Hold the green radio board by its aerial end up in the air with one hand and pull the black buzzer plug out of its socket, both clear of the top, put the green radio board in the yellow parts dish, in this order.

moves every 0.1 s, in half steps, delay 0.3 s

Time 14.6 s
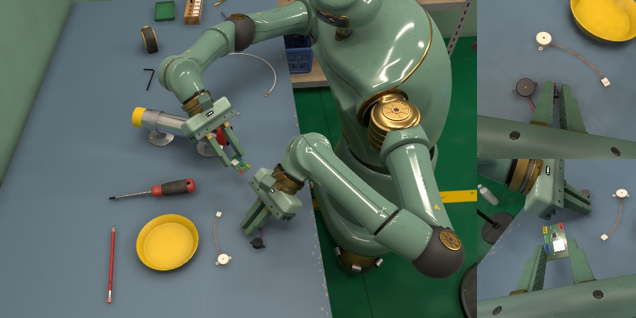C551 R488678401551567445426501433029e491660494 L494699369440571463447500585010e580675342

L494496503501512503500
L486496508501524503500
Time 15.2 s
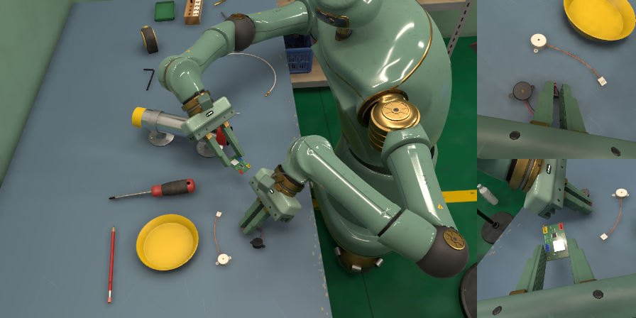C551 R488679401550567445426501433029e491661494 L493699370437570468454500589010e582675342

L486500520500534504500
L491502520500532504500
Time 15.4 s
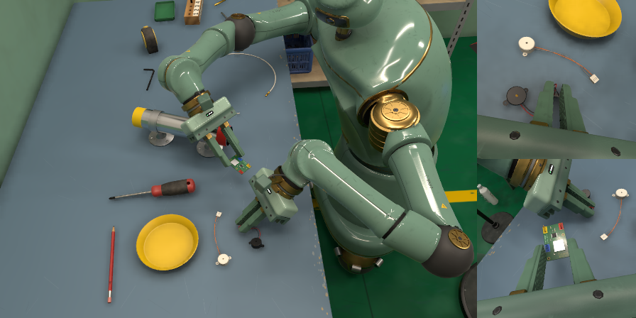C551 R488679401550567445426501433029e491661494 L490698372432569477467500595010e585674342

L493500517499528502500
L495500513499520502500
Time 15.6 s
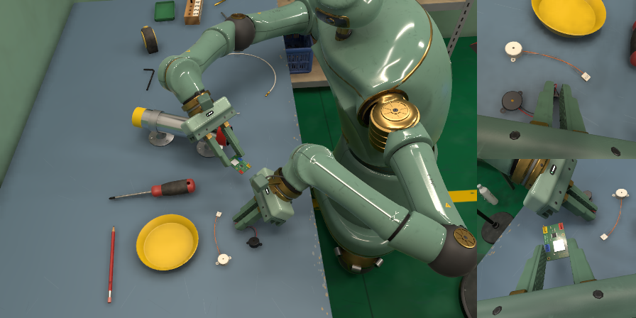C551 R488679401550567445426501433029e491661494 L489698373428568485479500598010e588674343

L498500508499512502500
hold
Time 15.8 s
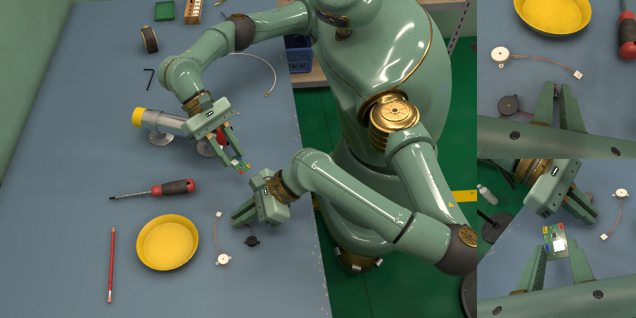C551 R488679401550567445426501433029e491661494 L488699375426567493490500600010e589674343

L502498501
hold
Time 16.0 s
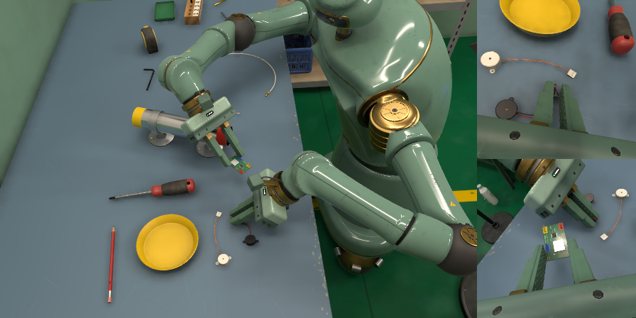C551 R488679401550567445426501433029e491661494 L487699376426567497497500600010e590674343

hold
L501498491
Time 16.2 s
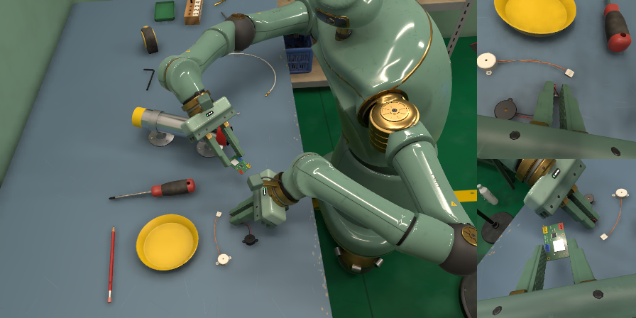C551 R488679401550567445426501433029e491661494 L487699377426567498498500600010e590674343

L501498482
L502500480
L503500483
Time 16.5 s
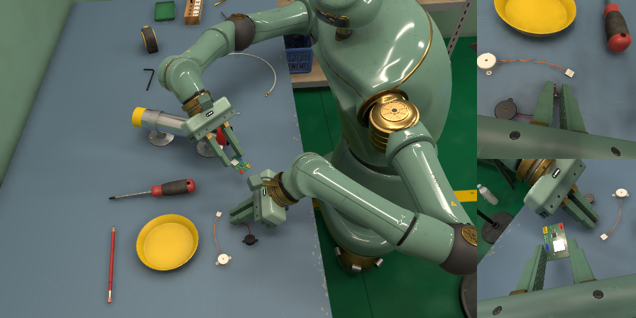C551 R488679401550567445426501433029e491661494 L487699377426567498498500600010e590674343

L502500489
hold
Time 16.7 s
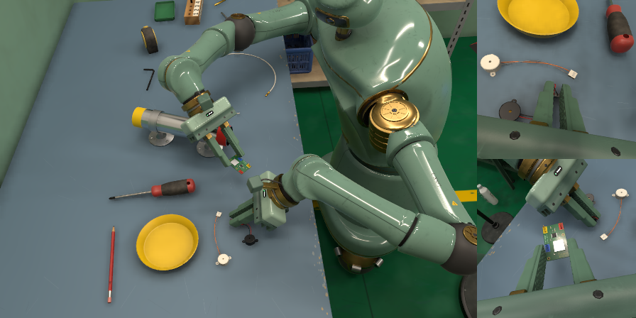C551 R488679401550567445426501433029e491661494 L487699374426567498498500600010e592674343

hold
L500498493
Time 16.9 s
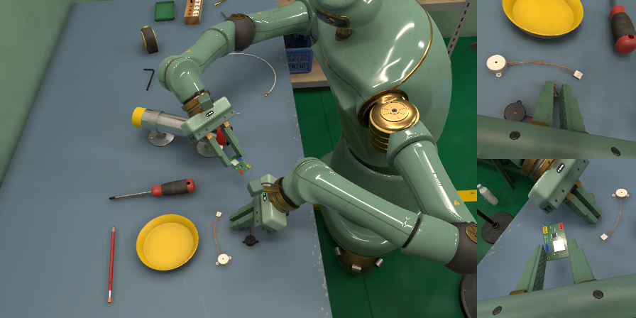C551 R488679401550567445426501433029e491661494 L487699373426567498498500600010e592674343

L499498486
hold
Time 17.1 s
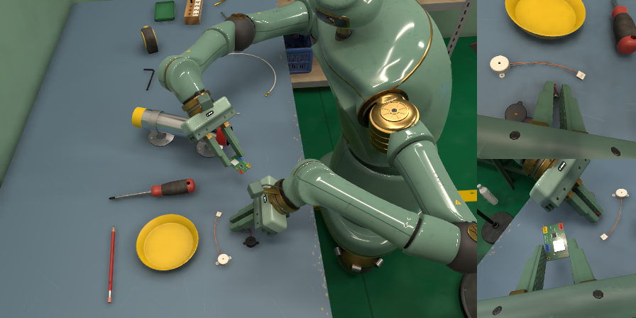C551 R488679401550567445426501433029e491661494 L487699372425567498498500600010e592673343

L502498497
hold
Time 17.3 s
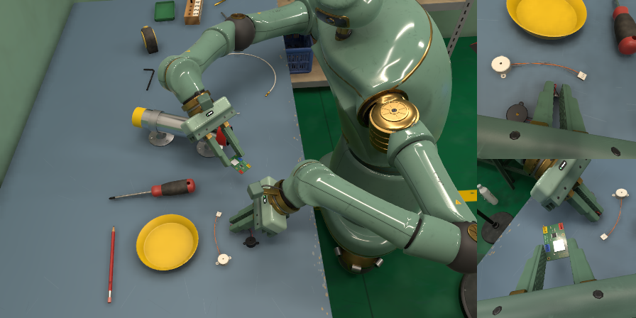C551 R488679401550567445426501433029e491661494 L487699371426567498498500600010e593673343

hold
L500498500500500500536
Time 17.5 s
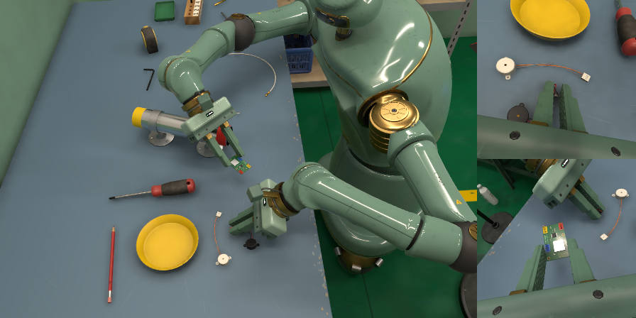C551 R488679401550567445426501433029e491661494 L487699370426567498498500600010e593673343

hold
hold
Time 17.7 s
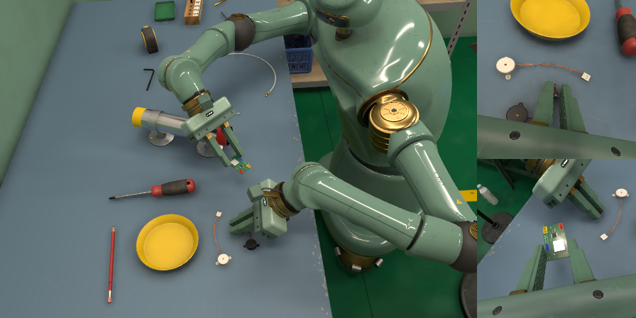C551 R488679401550567445426501433029e491661494 L487699370426567498498500600010e593673343

hold
L502496501
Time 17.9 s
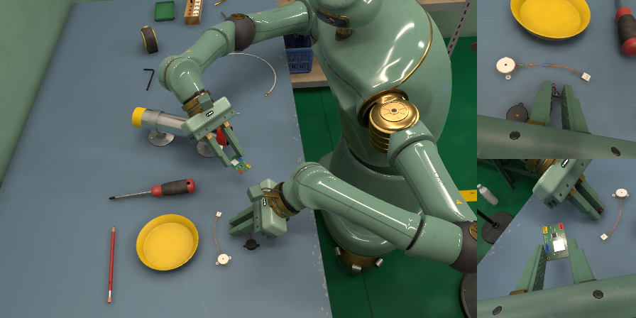C551 R488679401550567445426501433029e491661494 L487699370426567498498500600030e593673343

L505480503
L508462507500502500500
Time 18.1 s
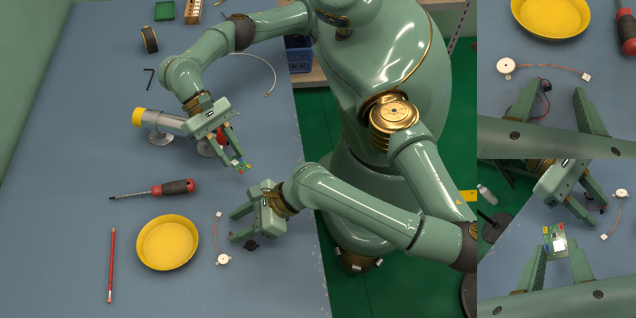C551 R488679401550567445426501433029e491661494 L487699370426567498498500600046e593673343

L509454512502514501500
L508458514502528501500
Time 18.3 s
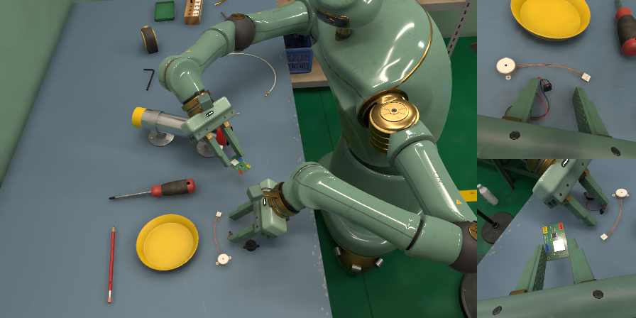C551 R488679401550567445426501433029e491661494 L487698370426567498498500600046e593673343

L510462518501536503500
L511464521502538504500
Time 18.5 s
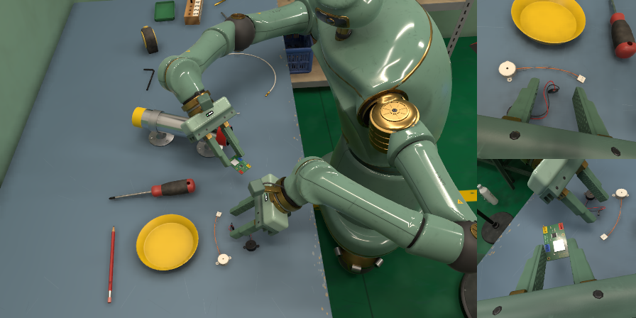C551 R488679401550567445426501433029e491661494 L488694371426567499499500600046e593673343

L514464524502538504500e505504499
L514466527502538504500e498506499
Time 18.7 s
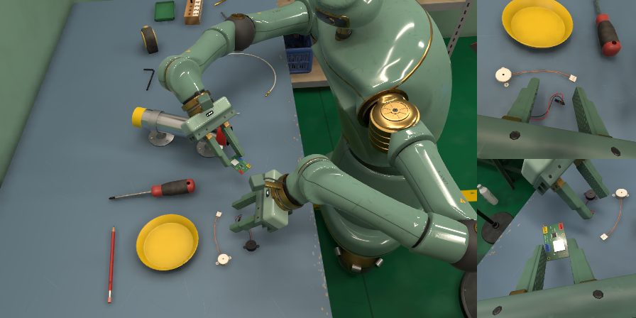C551 R488679401550567445426501433029e491661494 L489689373426566511514500599046e595672344

L515470530501540503500
L516472532501540503500
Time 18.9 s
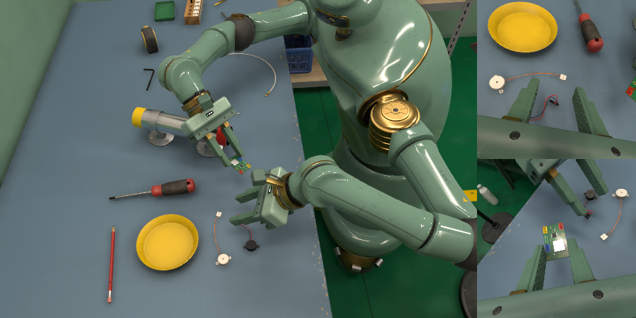C551 R488679401550567445426501433029e491661494 L490685376427565521527499596046e596673344

L517474534502538504500
L516476535502538504500
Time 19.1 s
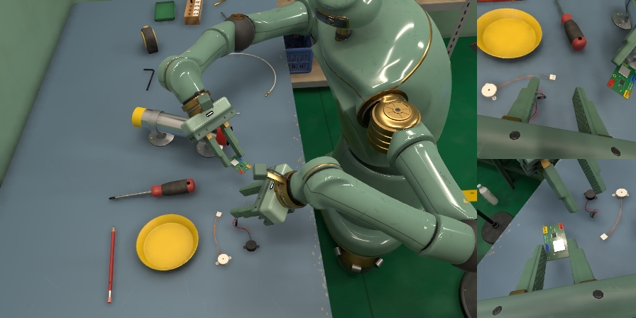C551 R488679401550567445426501433029e491661494 L492682379430564532541500591046e595673344

L514480539502538504500
L513486540502536501500
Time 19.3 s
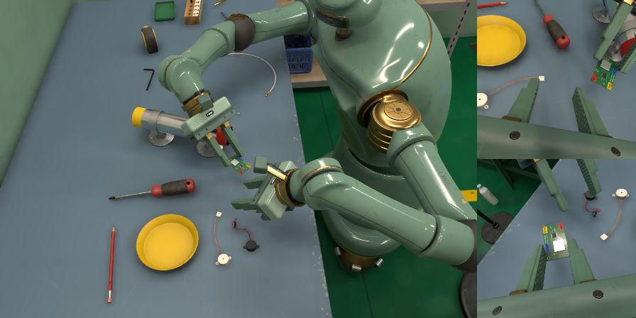C551 R488679401550567445426501433029e491661494 L493680382434563541553500585046e594673344

L510492546502528501500
L504498549502516501500
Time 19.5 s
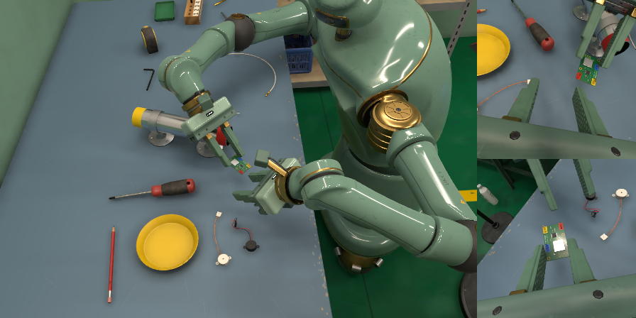C551 R488679401550567445426501433029e491661494 L495677386440562550564500577046e592673343

L496504542500508500500
L492508530
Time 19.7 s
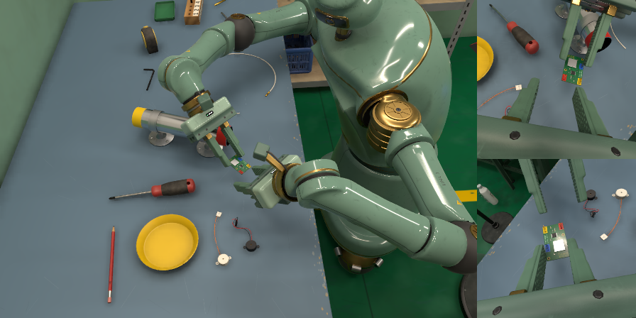C551 R488679401550567445426501433029e491661494 L496677390446562557572500569046e589673343

L493508517
hold
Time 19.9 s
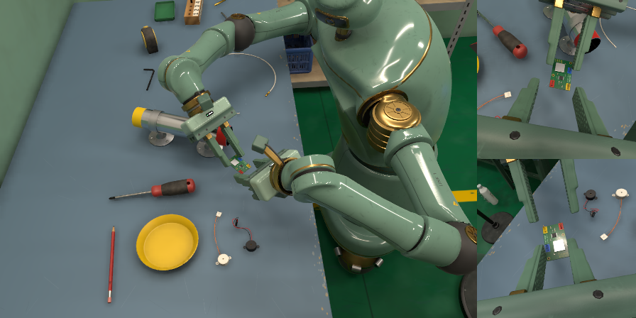C551 R488679401550567445426501433029e491661494 L496677395447562559574500567046e587673343

L502498501
hold
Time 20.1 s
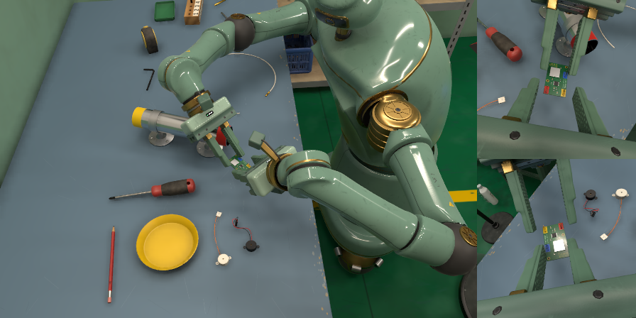C551 R488679401550567445426501433029e491661494 L494678397448562559574500567046e585673342

hold
hold
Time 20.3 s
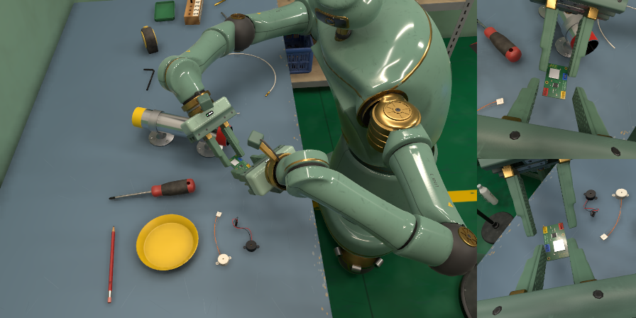C551 R488679401550567445426501433029e491661494 L494678397448562559574500567046e585673342

L500498500500500500460
L500498500500500500460
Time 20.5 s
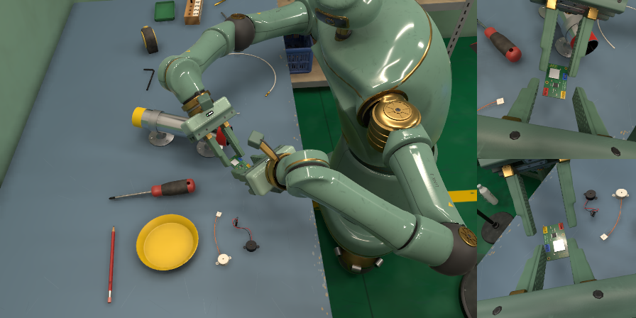C551 R488679401550567445426501433029e491661494 L494678397448562559574500567046e585673342

L500500500499500502460
L502500501500500500490
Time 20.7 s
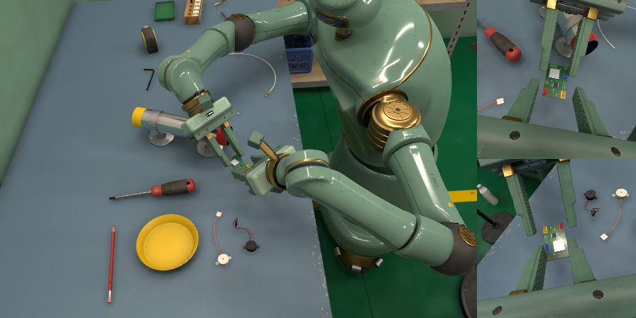C551 R488679401550567445426501433029e491661494 L494678397448562559574500567046e585673342

L502498501500500500490
L502498501500500500490
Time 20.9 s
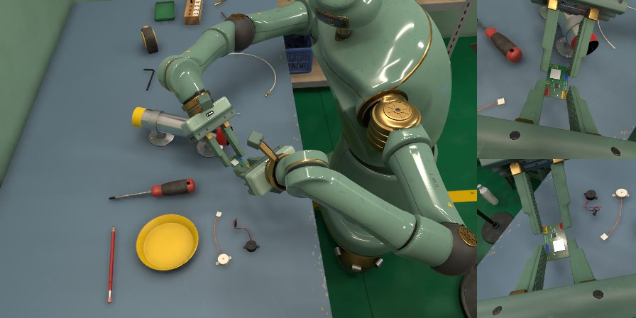C551 R488679401550567445426501433029e491661494 L494678397447562559574500567029e585673342

hold
hold
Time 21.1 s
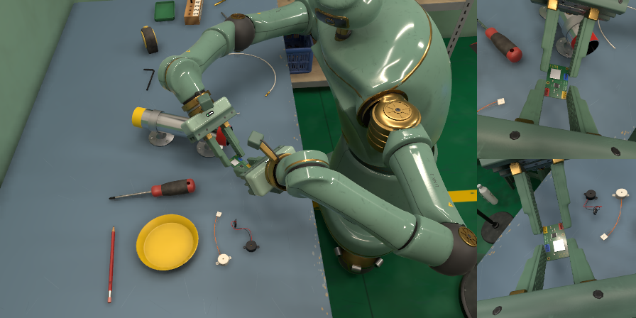C551 R488679401550567445426501433029e491661494 L494678397447562559574500567029e585673342

hold
hold
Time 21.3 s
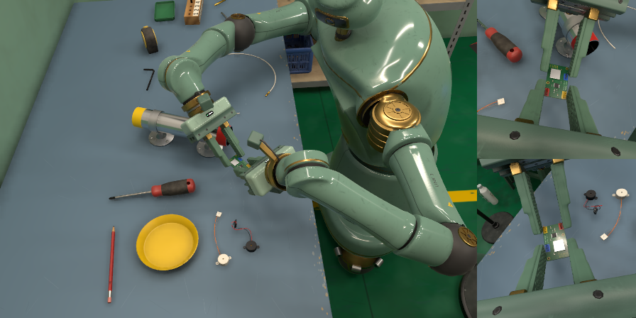C551 R488679401550567445426501433029e491661494 L494678397447562559574500567029e585673342

hold
hold
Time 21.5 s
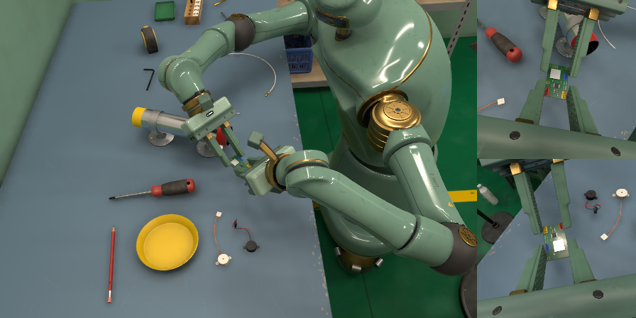C551 R488679401550567445426501433029e491661494 L494678397447562559574500567029e585673342

R500498500498500499531
hold
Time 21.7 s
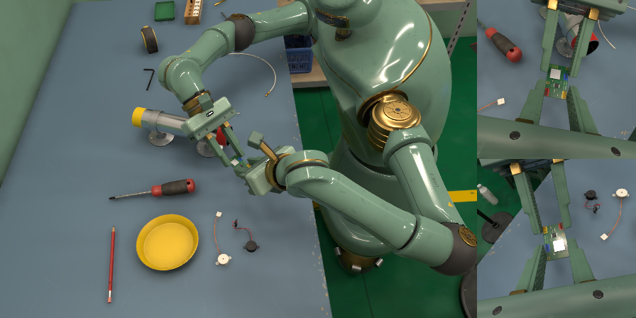C551 R488679401550567445426501433029e491661494 L494678397447562559574500567029e585673342

hold
hold
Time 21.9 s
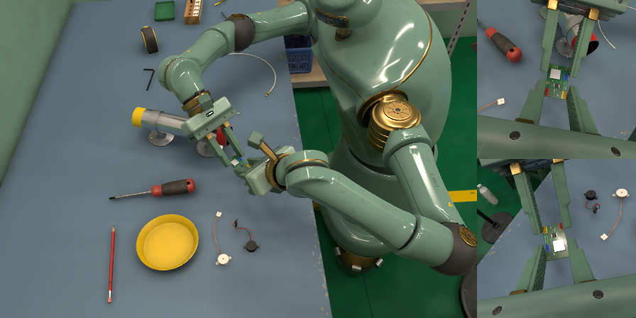C551 R488679401551566445426501433030e491661494 L494678397447562559574500567029e585673342

hold
hold
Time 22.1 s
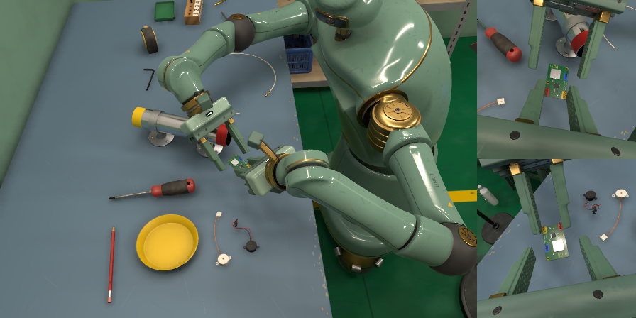C551 R488679401551566445426501433060e491661494 L494678397447562559574500567029e585673342

R501496503
R495482513
R487466522500502500500 L499498497500498500500
R482456534500512500500 L491500483500494500500
R485454537498522499500 L483502466500490500500
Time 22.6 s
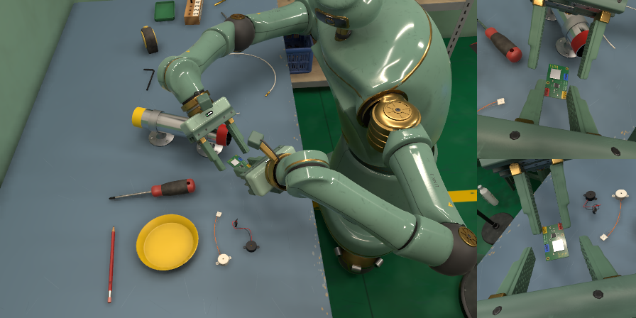C551 R488678401551566445426501433060e491661495 L494678397447562559574500567029e585673342

R484456542496530500500 L469504454500480500500
R489458542497532498500 L456504448497468501500
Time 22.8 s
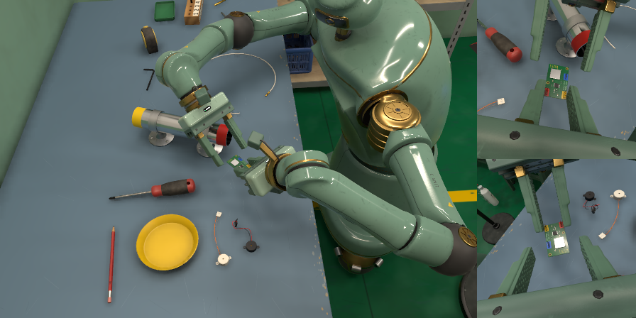C551 R486674404550566444425501434060e488658499 L494678396447562558574500568029e586673342

R494462545497534498500 L447508448497462501500
R497466545497534498500 L442510449500460500500
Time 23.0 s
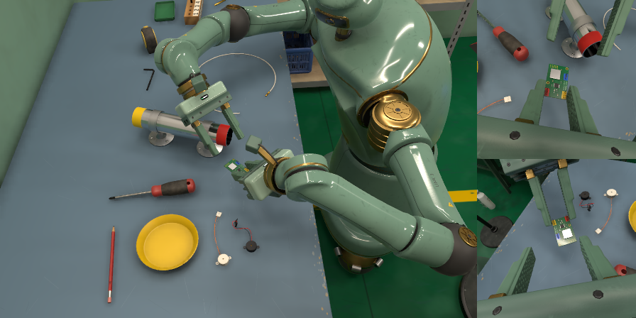C551 R484670408545565439419500441060e484657507 L492679392445561556571499571029e585673342

R502472540497530498500 L441512451500460500500
R503478534497524498500 L440514453497460501500e472496497
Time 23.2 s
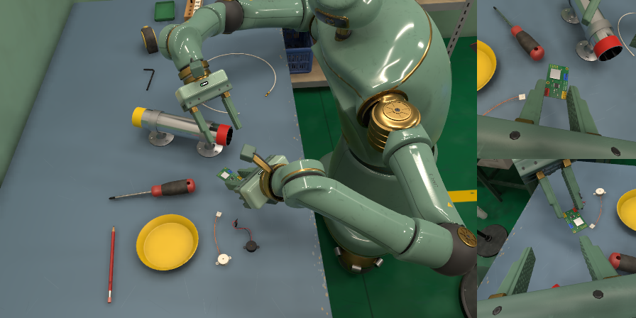C551 R483665412537565433413500451060e481657516 L486679387438562548562500579029e584673342

R503484530497520498500 L441518454497460501500
R502488524498516499500 L440518455499460502500
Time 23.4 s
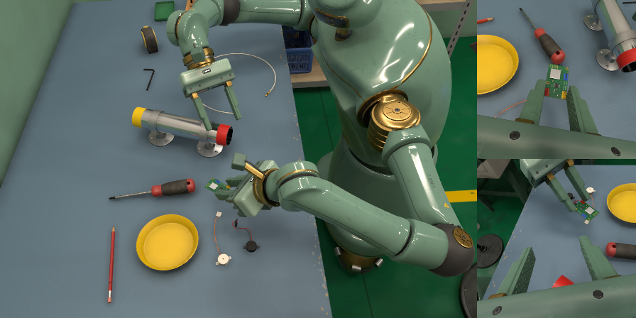C551 R482662417529563428407499463060e479656523 L480680381432562540550499586029e581674342

R502492513 L444524457499460502500
R502496504500502500500 L447528459499462502500
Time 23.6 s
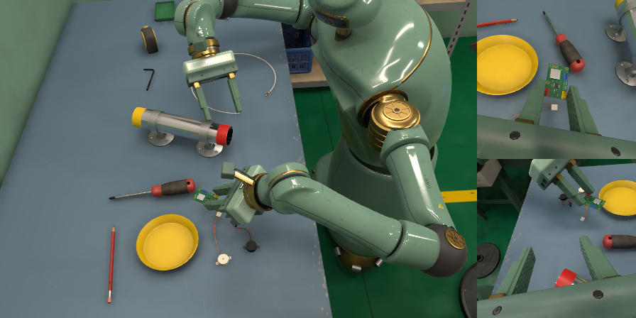C551 R483660420523562425404500470060e479655528 L474682376427562530538500593029e578673342

L455528466499466502500
L462528473498474499500
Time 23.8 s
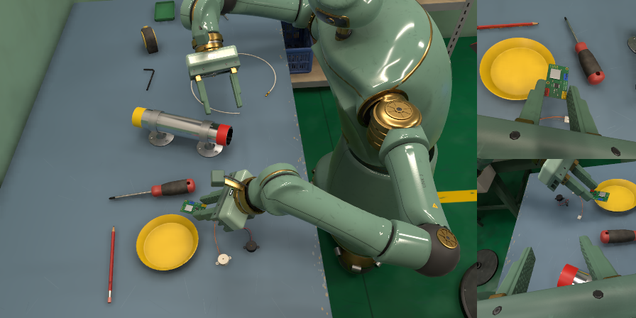C551 R483659422519562424403500476060e479654531 L468684372424562520525499597029e574674342

L473530479498484499500
L480528483
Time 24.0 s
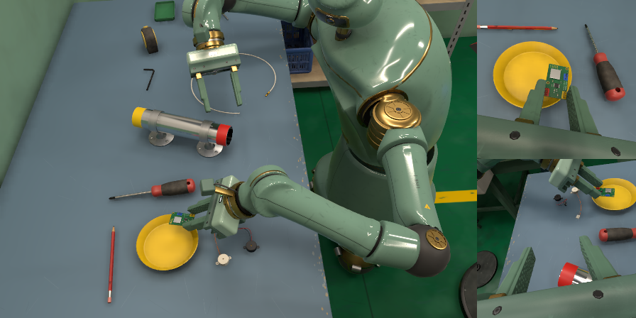C551 R483659423519562424403500476060e479654531 L464687368422562512515500599029e572674342

L489518491
hold
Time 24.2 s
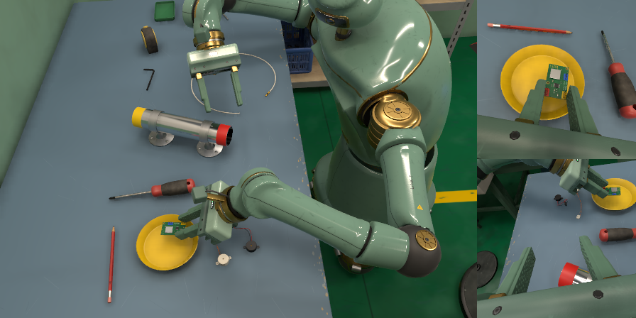C551 R483659423519562423403500476060e479654531 L459691365422562503504500600029e568675343

hold
hold
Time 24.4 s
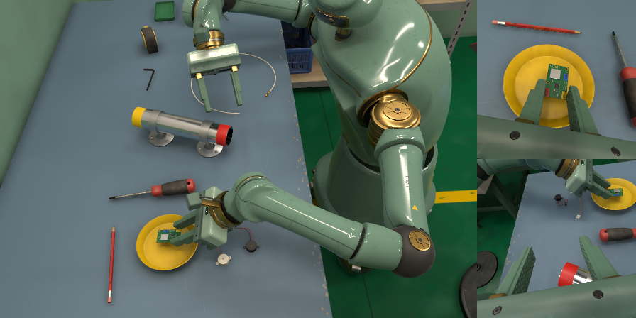C551 R483659423519562424403500476060e479655531 L457694363422562502502500600029e567676343

hold
L500502500
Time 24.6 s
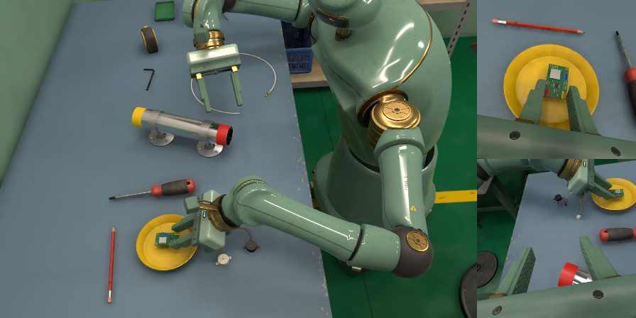C551 R483659423519562424403500476060e479655531 L456694363422562502502500600029e567676343

L500506500
L500508500
L500508500
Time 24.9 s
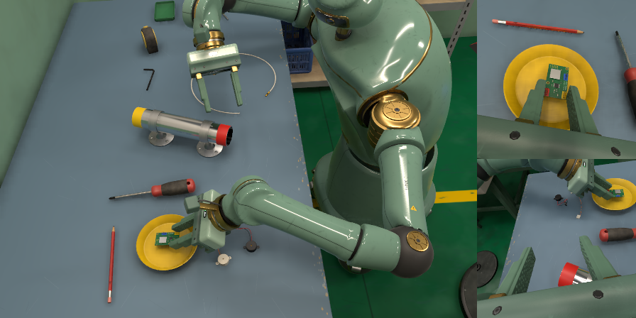C551 R483659423519562424403500476060e479655531 L456694363422562502502500600029e567676343

L501508498
L501508498
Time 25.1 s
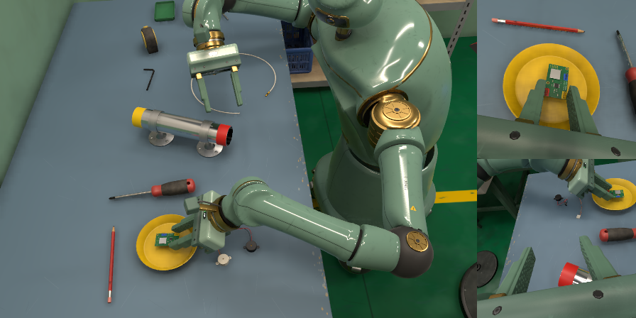C551 R483659422519562424403500476060e479655531 L456695363422562502502500600029e567676343

L500508500
L500508500
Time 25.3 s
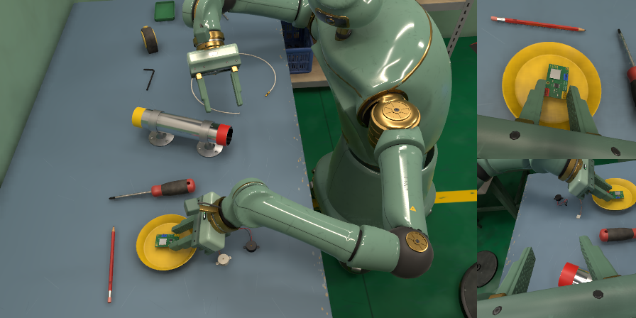C551 R483659423519562424403500476060e479655531 L456696363422562502502500600029e567677343

L500508500
L502498501
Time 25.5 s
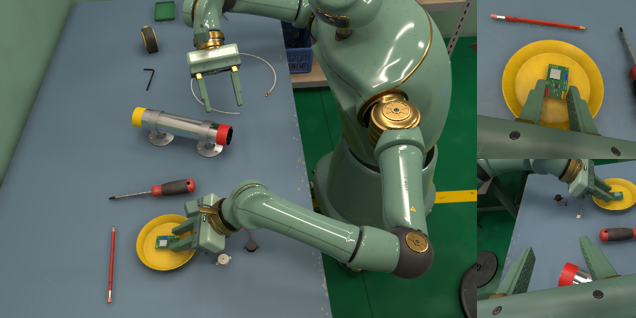C551 R483659423519562424403500476060e479655531 L456697363422562502502500600029e567677343

hold
hold
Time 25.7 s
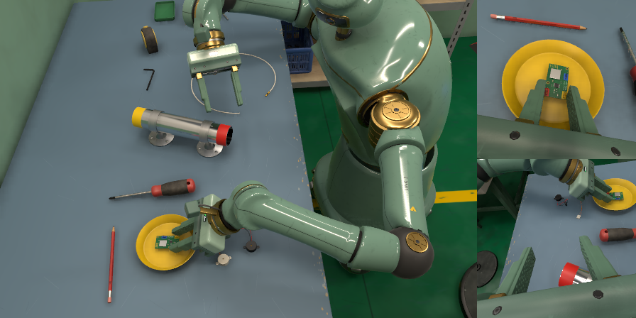C551 R483659423519562424403500476060e479655531 L456697363421561502502500600029e567677343

hold
hold
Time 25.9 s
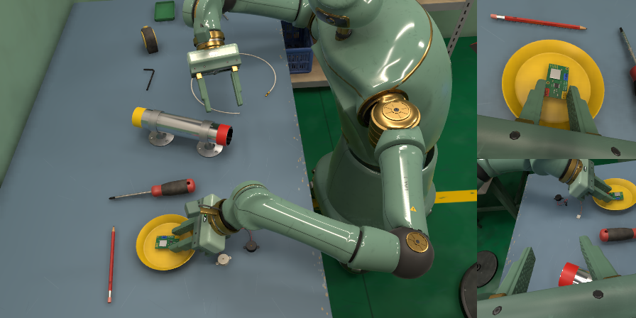C551 R483659423519562424403500476060e479655531 L456697363422562502502500600029e567677343

hold
L502498501500500500517
hold
